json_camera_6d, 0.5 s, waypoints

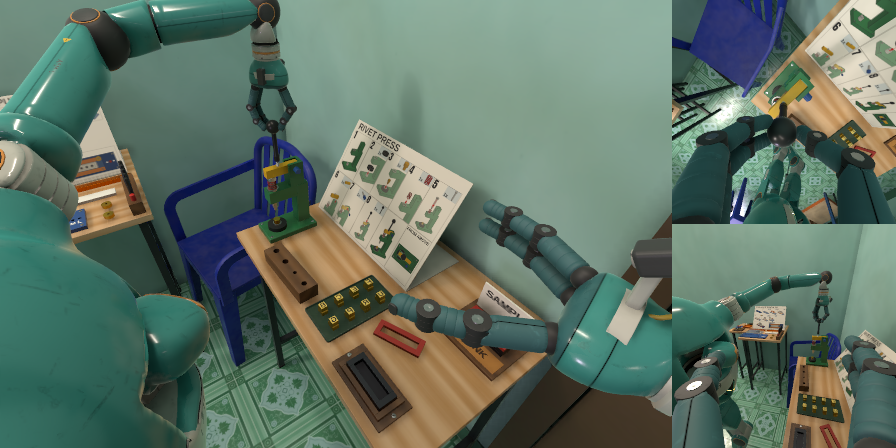R 109 31 307, -71 -40 59, 70 -47 53, 126, tips 0 -75 146, 12 74 147, -12 74 147. L -151 -242 831, -2 78 62, 96 19 -21, 23, tips 0 20 144, 12 -20 146, -12 -21 146. Base. Camera 670, 0 -77 -63
{"right": {"position": [0.109, 0.031, 0.307], "rotation": [-0.068, -0.788, -0.612, 0.705, -0.472, 0.529], "gripper": 0.126, "thumb": [0.000, -0.075, 0.146], "index": [0.012, 0.074, 0.147], "middle": [-0.012, 0.074, 0.147]}, "left": {"position": [-0.151, -0.242, 0.831], "rotation": [0.282, -0.592, 0.755, 0.959, 0.188, -0.211], "gripper": 0.023, "thumb": [0.000, 0.020, 0.144], "index": [0.012, -0.020, 0.146], "middle": [-0.012, -0.021, 0.146]}, "base": [0.000, 0.000, 0.000]}

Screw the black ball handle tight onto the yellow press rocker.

{"right": {"position": [0.109, 0.030, 0.306], "rotation": [-0.068, -0.788, -0.612, 0.705, -0.472, 0.530], "gripper": 0.126, "thumb": [0.000, -0.075, 0.146], "index": [0.012, 0.074, 0.147], "middle": [-0.012, 0.074, 0.147]}, "left": {"position": [-0.151, -0.231, 0.840], "rotation": [0.282, -0.590, 0.757, 0.959, 0.190, -0.210], "gripper": 0.009, "thumb": [0.000, 0.002, 0.136], "index": [0.012, -0.005, 0.141], "middle": [-0.012, -0.006, 0.141]}, "base": [0.000, 0.000, 0.000]}
